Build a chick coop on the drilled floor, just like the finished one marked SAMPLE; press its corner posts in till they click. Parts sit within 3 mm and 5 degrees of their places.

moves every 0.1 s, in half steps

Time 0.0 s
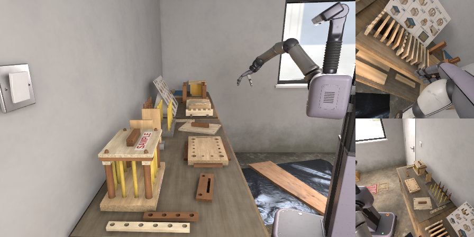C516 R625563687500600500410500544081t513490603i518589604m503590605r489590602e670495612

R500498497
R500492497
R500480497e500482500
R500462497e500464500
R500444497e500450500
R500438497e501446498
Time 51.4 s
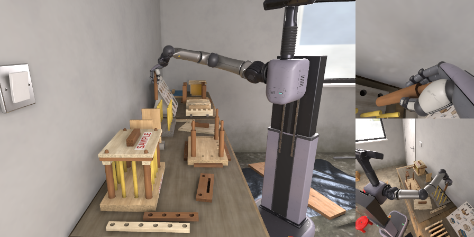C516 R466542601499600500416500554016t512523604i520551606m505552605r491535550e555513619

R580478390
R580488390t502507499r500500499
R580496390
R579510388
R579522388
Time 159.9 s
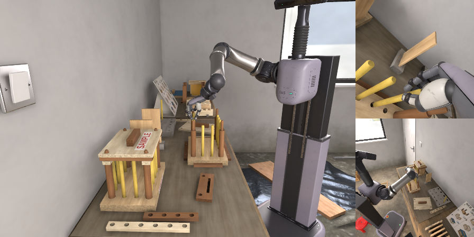C516 R516574510495600504405494530004t513530604i519544605m505550605r492535552e559500568

R498502493
R500508494
R501514498
R503518500
R503518500
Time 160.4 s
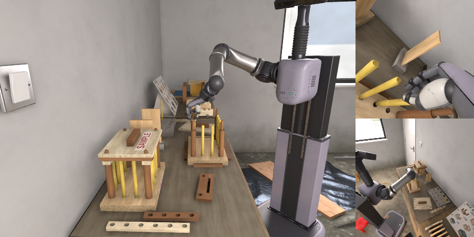C516 R516576509497600504405496530003t513531604i519545605m505549605r492535552e558501567

R503516500t500502499i500499500
R503510500
Rt500504500i500497500m500497501r500499503
Rt500502501
Rt500502501m500496501
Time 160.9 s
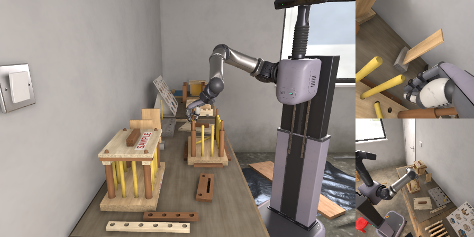C516 R516578509497600504405496530000t513534605i520543605m505546605r492534555e558502566

Rt500501500i500499500m500499500
Rt500503499i500498500m500498499r500500499
Rt500504499i500497499
Rt500503499r500500498
hold
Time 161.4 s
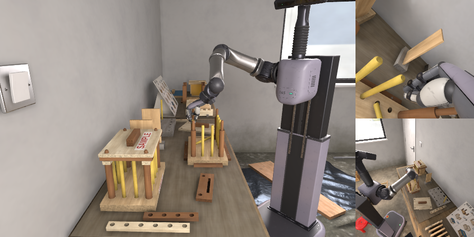C516 R516578509497600504405496530000t512535604i520542605m505544605r492534554e558502566

R504494501500502500500t500501499i499500500m500501500
R506488502500504500500t500495500i501505501m500505500r500500501
R509492505498510499500t500489500i500512500m500511500r500500502
R512506508497516497500t500487501i500512500m500511501
R515526510497524495500i500511499
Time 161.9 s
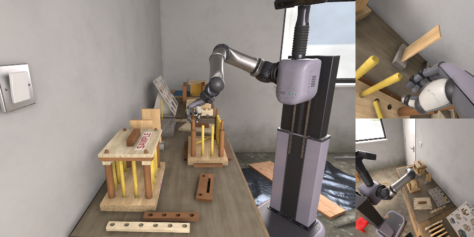C516 R517578510498600503407497537016t512525605i520552605m505554605r492534555e558502567

R517542514495532493500t500495500i500506500m500504500
R520550514494538492500
R520554517492540494500
R520554517492540494500
R520552517492538494500
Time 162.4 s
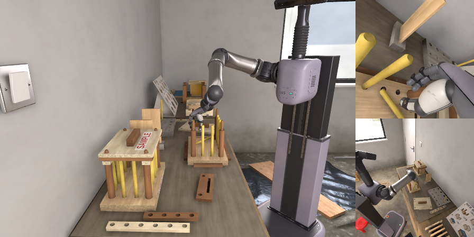C516 R521590514504600498421505561022t512522604i520557605m505557605r492534555e556507564

R520548514494532495500
R517542511495522496500
R513532509496514499500
R509518505
hold
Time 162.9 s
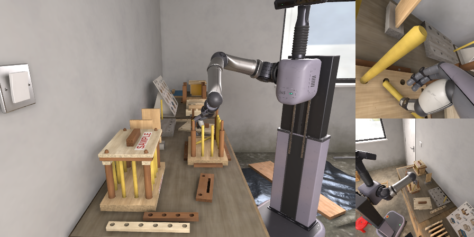C516 R524597516506600494430509571022t512522604i520557605m505557605r492534555e555511563

hold
hold
R501508498
R501520498501498498500
R501530498
R503534497
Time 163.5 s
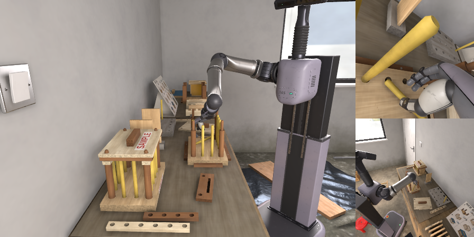C516 R523600516506600494430509571022t512522604i520557605m505557605r492534555e555513562

R503532497500498500500
R501528498
R503518500
R503508500
hold
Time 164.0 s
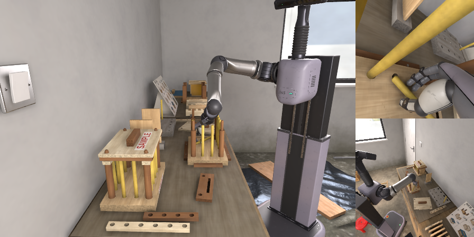C516 R523606515507600494429509570022t512522604i520557605m505557605r492534555e554516561

R503500500
Ri499500500
hold
Rt500506500i500495500m500495500
Rt500505500i500499500
Rt500505500i500501500
Rt500505500i500502500m500495500
Rm500495500
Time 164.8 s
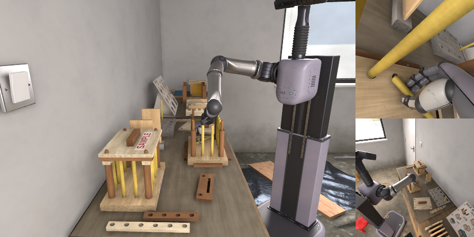C516 R523606515507600494429509570013t513528605i520555605m505551605r492534555e554516561

Rt500505500m500495500
Rt500502499i500499500m500499499
Rt501506498i500497500m500498499r500500498
Rm500498498
Rt500506498i499497499m500496498r500500497
